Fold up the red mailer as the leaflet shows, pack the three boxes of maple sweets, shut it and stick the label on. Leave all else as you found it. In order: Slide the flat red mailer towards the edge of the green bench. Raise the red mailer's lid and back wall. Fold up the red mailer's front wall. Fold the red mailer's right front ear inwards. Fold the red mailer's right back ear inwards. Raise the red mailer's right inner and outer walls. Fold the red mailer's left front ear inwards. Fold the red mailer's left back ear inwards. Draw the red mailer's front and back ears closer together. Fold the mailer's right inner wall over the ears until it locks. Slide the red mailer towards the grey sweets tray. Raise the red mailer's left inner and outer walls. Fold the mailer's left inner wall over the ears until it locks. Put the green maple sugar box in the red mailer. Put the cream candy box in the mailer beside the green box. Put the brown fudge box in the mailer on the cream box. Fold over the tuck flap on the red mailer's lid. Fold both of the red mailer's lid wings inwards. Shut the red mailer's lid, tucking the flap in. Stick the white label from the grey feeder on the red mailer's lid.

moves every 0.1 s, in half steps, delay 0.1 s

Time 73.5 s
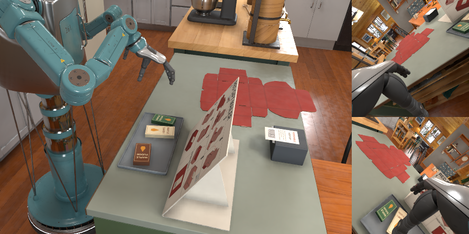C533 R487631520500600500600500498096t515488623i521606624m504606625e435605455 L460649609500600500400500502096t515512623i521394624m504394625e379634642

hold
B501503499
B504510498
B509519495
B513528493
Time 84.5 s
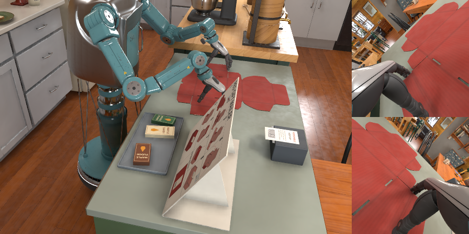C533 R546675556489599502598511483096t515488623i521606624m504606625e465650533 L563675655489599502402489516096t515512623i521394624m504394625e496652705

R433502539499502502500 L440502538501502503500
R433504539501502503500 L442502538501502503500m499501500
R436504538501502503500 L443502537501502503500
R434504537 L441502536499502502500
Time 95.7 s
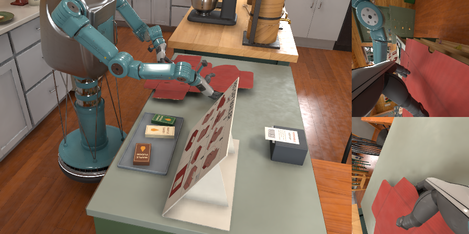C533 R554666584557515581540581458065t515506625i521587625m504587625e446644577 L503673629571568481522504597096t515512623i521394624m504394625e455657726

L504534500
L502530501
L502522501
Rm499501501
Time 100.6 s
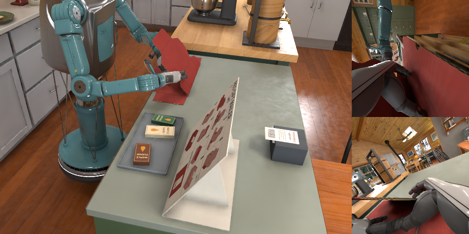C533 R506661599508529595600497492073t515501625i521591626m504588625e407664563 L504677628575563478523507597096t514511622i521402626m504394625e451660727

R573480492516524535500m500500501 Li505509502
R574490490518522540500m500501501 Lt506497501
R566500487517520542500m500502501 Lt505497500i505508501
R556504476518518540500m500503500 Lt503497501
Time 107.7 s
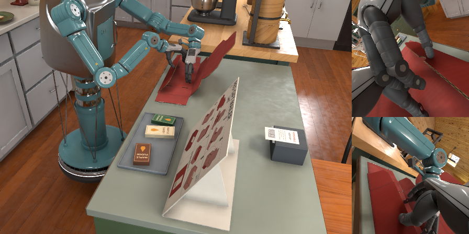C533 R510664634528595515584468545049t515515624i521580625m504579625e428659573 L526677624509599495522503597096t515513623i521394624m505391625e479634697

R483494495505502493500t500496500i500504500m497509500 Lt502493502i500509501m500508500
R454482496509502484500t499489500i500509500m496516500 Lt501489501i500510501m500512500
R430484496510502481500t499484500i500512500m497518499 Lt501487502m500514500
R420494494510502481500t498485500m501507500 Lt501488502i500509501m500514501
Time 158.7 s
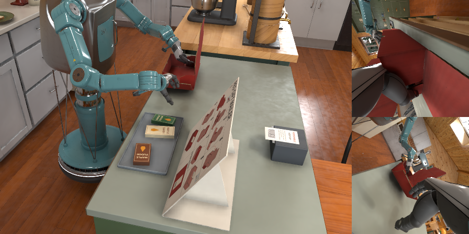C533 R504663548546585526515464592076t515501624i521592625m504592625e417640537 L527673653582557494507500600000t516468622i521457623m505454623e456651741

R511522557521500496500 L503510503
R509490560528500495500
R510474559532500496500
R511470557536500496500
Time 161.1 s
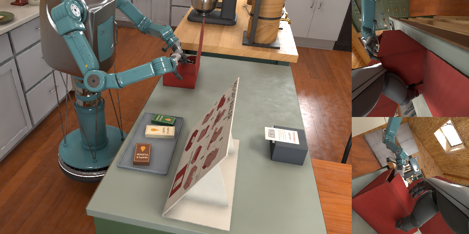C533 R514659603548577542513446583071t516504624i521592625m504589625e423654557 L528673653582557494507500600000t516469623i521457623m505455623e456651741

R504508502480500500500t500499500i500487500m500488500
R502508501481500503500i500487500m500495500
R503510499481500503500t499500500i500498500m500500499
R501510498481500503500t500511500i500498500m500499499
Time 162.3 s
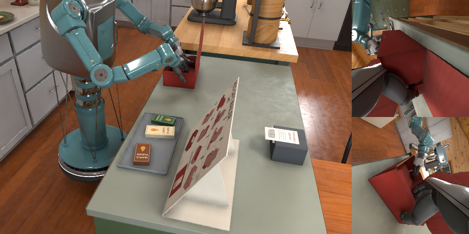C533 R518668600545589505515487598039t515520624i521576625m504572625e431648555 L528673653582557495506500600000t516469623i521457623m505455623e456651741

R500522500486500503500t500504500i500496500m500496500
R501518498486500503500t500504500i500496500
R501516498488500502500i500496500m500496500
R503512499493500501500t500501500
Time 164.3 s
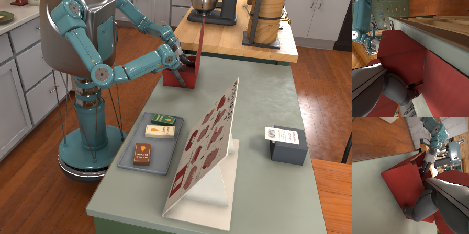C533 R517674598545589493515500599013t515534622i521563624m504562625e431648554 L528673653582557495507500600000t516469623i521457623m505455623e456651741

R502504494t502517494i499487496
Rt503518494i499486495m500488495
Rt503518493i499485494m501487494
R501504498t503519493
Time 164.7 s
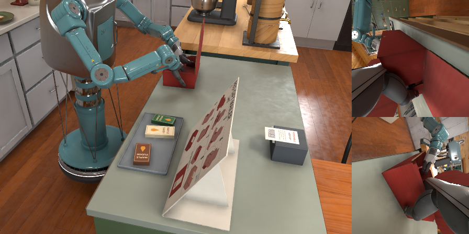C533 R517674598545589493515500599009t515536622i520561624m504560625e431648554 L528673653582557495507500600000t516469623i521457623m505455623e456651741

Rt504520492i500485494m501486494
hold
Rt504521491i500484494m500486494
Rt504522491i499484494m500485494
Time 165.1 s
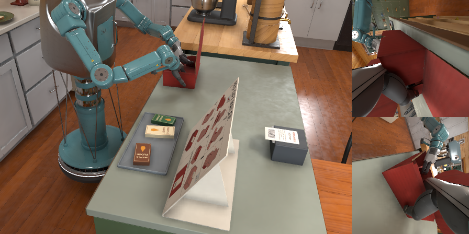C533 R517675597545589493515500599007t515537622i521559624m505559625e430648554 L528673653582557495507500600000t516469623i521457623m505455623e456651741

Rt504523490i499483493m500485493
Rt505524490
Rt505525489i499483493m501485492
Rt505526488i499483492
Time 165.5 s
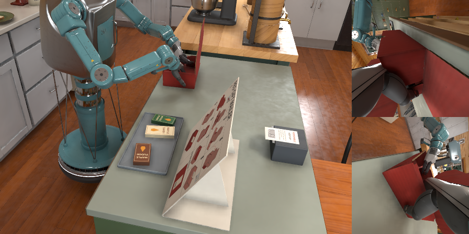C533 R517675597545589493515500599005t515538622i521558624m504558626e430648554 L528673653582557495507500600000t516469623i521457623m505455623e456651741

hold
Rt505525489
Rt506527486i498482491m499484491
Rt506528486i498481491
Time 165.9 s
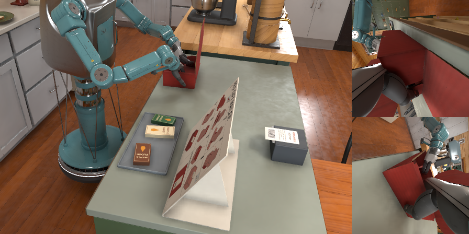C533 R517675597545589493515500599003t515539622i522557624m506557625e430648554 L528673653582557495507500600000t516469623i521457623m505455623e456651741

Rm500483491
Rt508529485
hold
hold
hold
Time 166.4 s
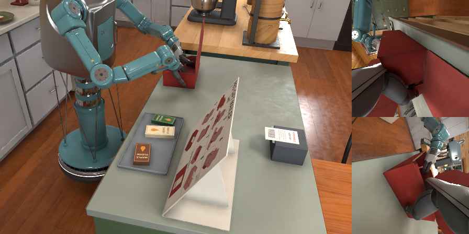C533 R517675597545589493515500599003t513539622i519557623m500557625e430648554 L528673653582557495506500600000t516469623i521457623m505455623e456651741

R502502501500502489500
R501502503500502480500t507523490i501486494m504487493
R499502502500500474500t506519492i501488495m504488493
R501504503500500474500t506516494i501491496
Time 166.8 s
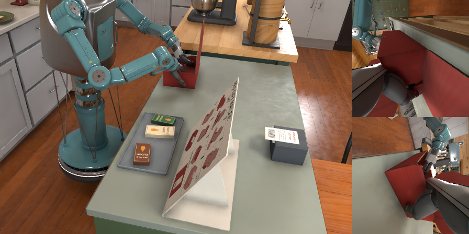C533 R517675597553585492515499599003t514538622i520557624m501557625e428649553 L528673653582557495506500600000t516469623i521457623m505455623e456651741

R501504503500502474500t504514495i500492497m503489494
R500506500500502474500t504512496i500494498
R500508500501500472500t502512495i500495498m502491495
R501510498499500471500t500513496i500497499m501492496
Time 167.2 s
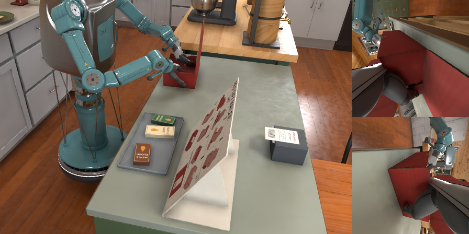C533 R518674598567574492516496599004t518536623i521555623m504555624e421653553 L528673653582557495506500600000t516469623i521457623m505455623e456651741

R499512497500500470500i500498499
R497516497499500467500t498514495i500497499m500496499 L504512502
R497520497497498466500
R497524497497498466500
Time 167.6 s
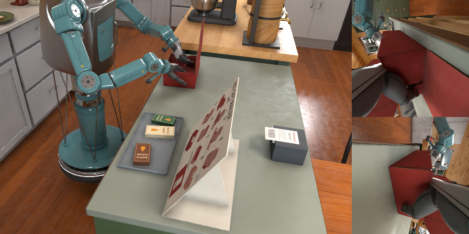C533 R519672598577563490517494598005t519535624i521555623m505555625e416655553 L527673653582557495506500600000t516469623i521457623m505455623e456651741

R497526497497496472500
R494528498
hold
Rt497513495i500497499
hold
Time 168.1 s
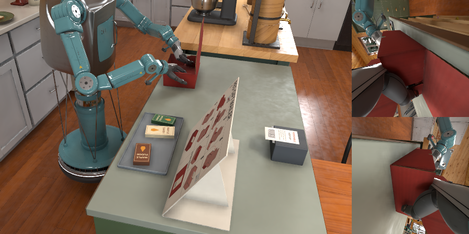C533 R519671598581558489519493598005t519535623i521555623m505556625e413657554 L527673653582557495506500600000t516469623i521457623m505455623e456651740

hold
Rt499507498i500499499m500498499
Rt501500500i499500500m500499500
Rt500499500i500501500m500501500
Rt500499500i500502500m500502500
Rt500498500i500502500m500503500
Rt500498500i500503500m500503500
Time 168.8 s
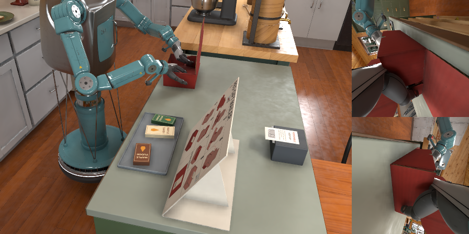C533 R519671598582557489518493598010t520533624i521557623m505558626e413657554 L528673653582557495506500600000t516469623i521457623m505455623e456651740

Rt498491500i500510501m500511500
Rt497485500i500517502m500516500
Rt496482500i500521502m500517500
Rt497482500i500521501m500519500
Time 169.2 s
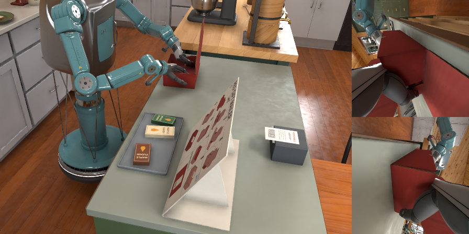C533 R519670598582556489518493598034t518522624i521570625m505571626e412657554 L528673653582557495507500600000t516469623i521457623m505455623e456651740

Rt498482500i500520500m499518499
Rt499488500i500512500m499513500
hold
hold
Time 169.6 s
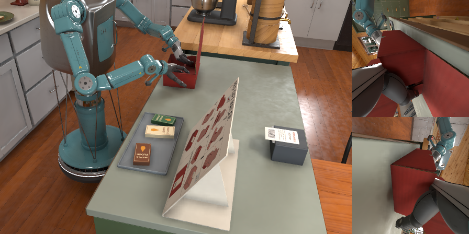C533 R519670598582556489518493598073t515503624i521592625m504591625e412657554 L528673653582557495507500600000t516469623i521457623m505455623e456651740

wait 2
R497526497
R497520497498494490500
R497512497499494493500
R497504497498496495500
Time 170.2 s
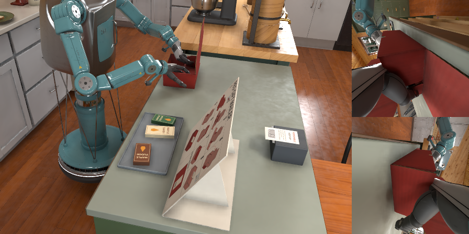C533 R519670598582557490517493598075t515501624i521592625m504592626e413657553 L528673653582557495507500600000t516469623i521457623m505455623e456651741

R497494497500496496500
R499482497501496498500
R501468498502496501500
R503456499501498507500e521488496
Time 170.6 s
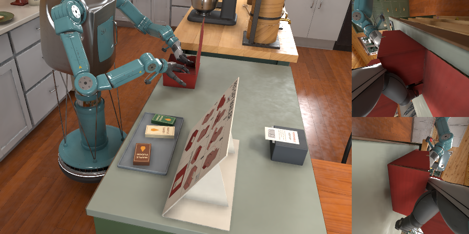C533 R518668597581557491516493598075t515501624i521592625m504592626e413656552 L527673652582557495507500600000t516469623i521457623m505455623e456651741

R500446500502498516500
R497440501504498526500
R496452500504498526500
R497476501
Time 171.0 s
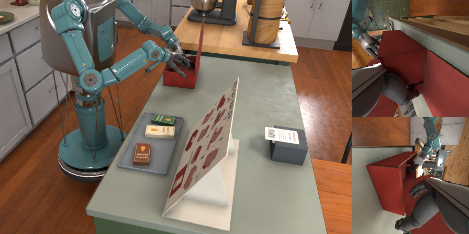C533 R518656598573568493515493599075t515501624i521592625m504592626e420652550 L527673652582557495507500600000t516469623i521457623m505455623e456651741

hold
hold
hold
R505492524501498522500 Lt503483494i498511494m500504497
R507482551503498545500 Lt499500500i500501500m500501500
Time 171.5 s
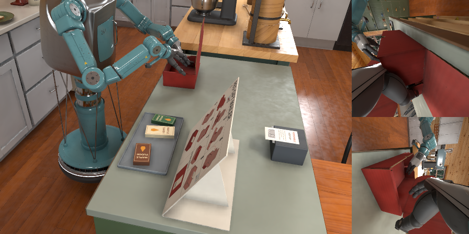C533 R517655598571570494515493599075t515501624i521592625m504592626e423650550 L527673652582557495507500600000t516469623i521457623m505455623e456651741

R509476567502498557500 Lt500501500i500499500m500499500
R507486564503498560500 Lt500501500i500498500m500498500
R510516552503498549500 Lt500500499i500497501m500497500
R513552536503498534500 Lt501500499i501492502m500497500
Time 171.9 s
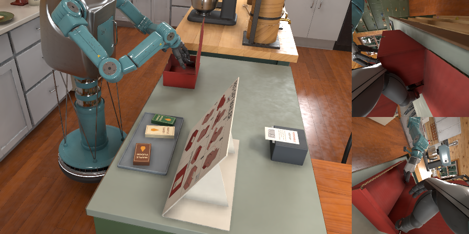C533 R517652610541591497516496599075t515501624i521592625m504592626e441640559 L528673653582557495506500600002t516473623i520458622m505454623e456651741

R514572523501500522500 Lt500505500i501478503m500486501
R513576516502500516500 Lt500512501i502469500m500482501
R511572511502500512500 Lt499519502i500472500m500478502
R509564508501500509500 Lt500523500i500478499m499479501
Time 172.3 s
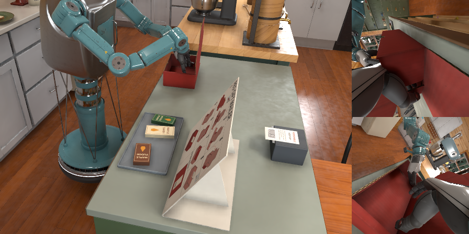C533 R519665616522598499516498599075t515501624i521592625m504592626e446639566 L528673653582557495506500600021t516478623i521441625m505441624e456651740

R507550505 Lt500519499i499489501m499485501
R504538502 Lt500512498
R502532501 Lt501506499
R500528500 Lt501501500
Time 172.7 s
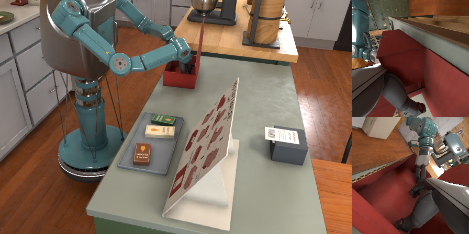C533 R520676617518598499516498599075t515501624i521592625m504592626e446641570 L528673653582557495506500600066t516501623i521420625m504421625e456651741

R499528497 Lt501497501
Rt500503501 Lt499495501
Lt499494501
Lt499494501
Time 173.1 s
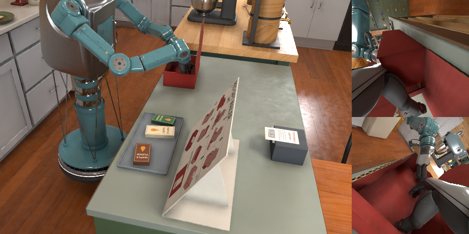C533 R520676617519598499516498599077t515499624i521591625m504592626e446642570 L528673653582556495506500600065t516499624i521420625m504420625e456651741

Rt501504501 Lt499494501
Ri501502500 Lt499495500
Rt501505501 Lt499496500
L499502502500502496500t500505500i500492500m500492500
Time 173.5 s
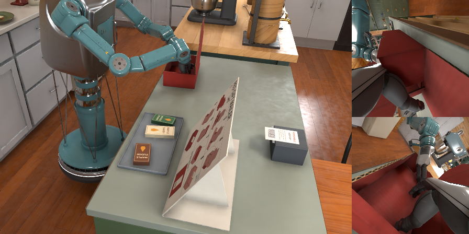C533 R520676617519598499516498599077t515500624i521591625m504592626e446642570 L528673653582557495506500600059t515494624i521420625m504420625e456651741

L497478507500506500500t500514500i500487500m500486500
Rt501503500 L495452511498510504500t501519498i500483500m500482500
Rt500504500i500498500m500499499 L496434514496508509500t501516497i500488500m500486499
Rt500508501i500495501m500498500 L496438514493502517500t500507499i500492500m500492500
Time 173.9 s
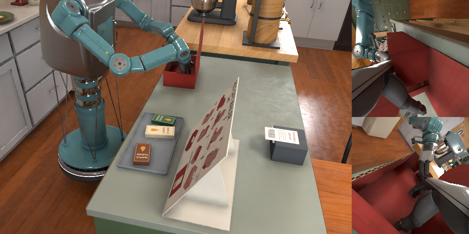C533 R520676617519598499516498599076t515500625i521592625m504592626e446642570 L527668654581558492510500599083t515505624i521407626m504407626e458647744

Rt501511501i500494501m500497500 L498454514481488529500t500500501m500497500
Rt501509501i500496501m500499500 L500472515472474540500t500495502
Rt501507501 L504486517468468545500
Ri500497500 L504492515466466544500
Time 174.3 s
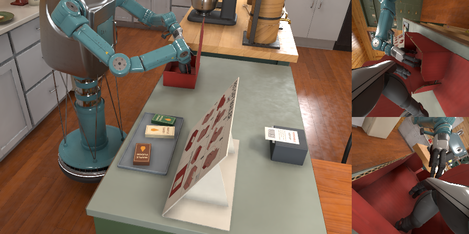C533 R520676617519598499516498599075t515500624i521591626m504589625e446642570 L525658657569572489501514599096t515511623i521399625m504399625e461642747

Rt501506501m500501500 L504494517466466544500t500498500
L504494517468466545500t500499500
L506494518469466543500
Rt501507500 L504496517469466543500
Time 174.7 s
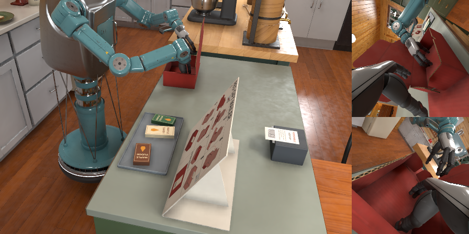C533 R520676617519598499516498599076t515499624i520591625m504590625e446642570 L524657661545588484470532590093t515507624i521399626m504399625e459645746

L503496519468466545500
L503496519468466545500
Rt501506501i501498500 L505496519467466542500
L503498519469466543500
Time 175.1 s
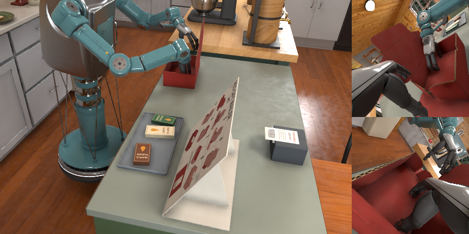C533 R520676617519598499516498599076t515500624i520591625m504590625e446642570 L523655664521593470438536570093t515507624i521399626m504399625e456647746

Rt500505501i501499500m500501500 L503498519469466543500
Rt500504501 L502498520468466545500
L502498520468466545500
L501504518469466543500
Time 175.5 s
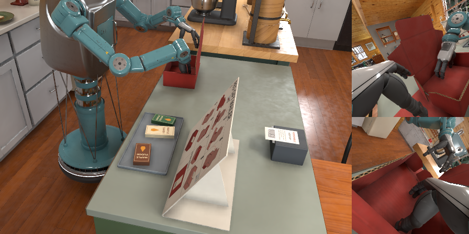C533 R520676617519598499516498599076t515500624i521591625m504591625e446642570 L523654668501587451414525544093t515507624i521399626m504399625e453650745

R500528496t500503500 L500518515469466541500
Ri500500501 L500536511472472536500
L501560503484484522500
Rm500501500 L501574487494494508500
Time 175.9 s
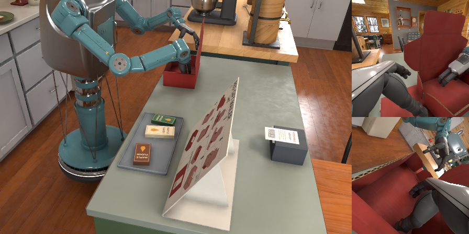C533 R520676617519598499516498599077t515499624i521591625m504591625e446642570 L522657670490573432402504518093t515507624i521399626m504399625e448654744

L499570471
L496554457
L496530444
L493512434
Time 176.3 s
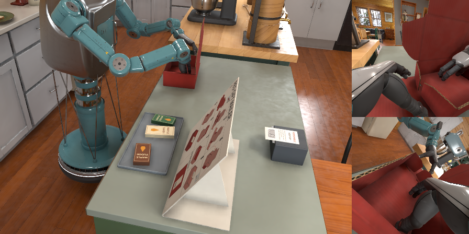C533 R520676617519598499516498599077t515499624i520591626m504592625e446642570 L521670665489570430401501516093t515507624i521399626m504399625e443659740

L493504430
L493504430
L491506429
L494504447i501500500
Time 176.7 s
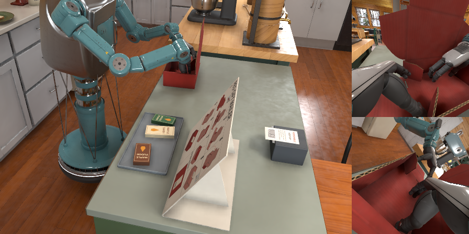C533 R520676617519598499516498599077t515499624i520591626m504592625e446642570 L519672652489571430401501516093t513507624i520399626m504399625e445662730

L503502499t502501500
L510502548t502501500
L515502576e488490549
L516498581501504498500t501502500
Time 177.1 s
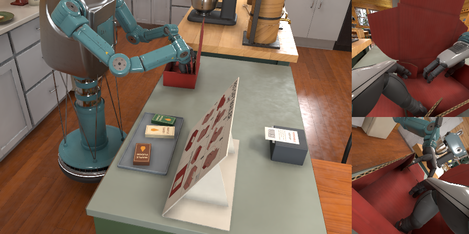C533 R520676617519598499516498599077t515499624i520591626m504592625e446642570 L518672650490571430401501516092t515506625i521400626m504400625e445662729

L514494573505516493500t500501500
L512492557509528484500t499500500
L511488535511540479500
L509486519513548475500
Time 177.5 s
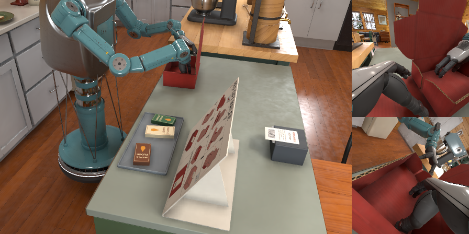C533 R520676617519598499516498599077t514499624i520591626m504592625e446642570 L521670665487574434404506526093t516508624i521400626m504399625e445657741

L508484512514552471500
L506484511516552472500
L505486513516552472500
L505486513514552473500
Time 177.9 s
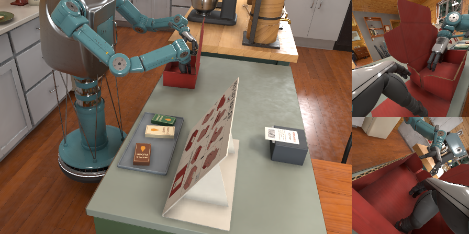C533 R520676617519598499516498599077t514499624i520591626m504592625e446642570 L522667669481583448422519560093t515508624i521400626m504399625e453650745

L505486513514552473500
L504486510516552472500
L504486510516552472500
L504486510514550471500
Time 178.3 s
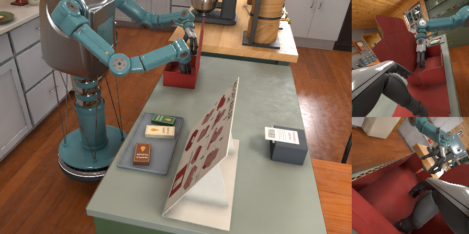C533 R520676617519598499516498599077t514499624i520591626m504592625e446642570 L522664673482592465455524586093t515508624i521400626m504399625e462644743

L503486512514550471500
L502486512515552474500
L503486512515550476500
L502490510511542479500
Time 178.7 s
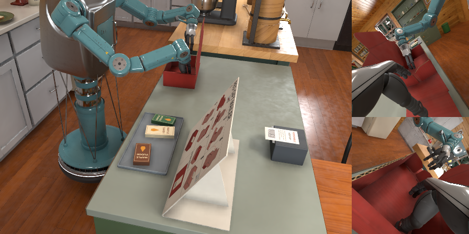C533 R520676617519598499516498599077t514499624i520591626m504592625e446642570 L522661676491598480495520598093t515508624i521400626m504399625e469638741

L502496505505524487500
L504500502
hold
hold
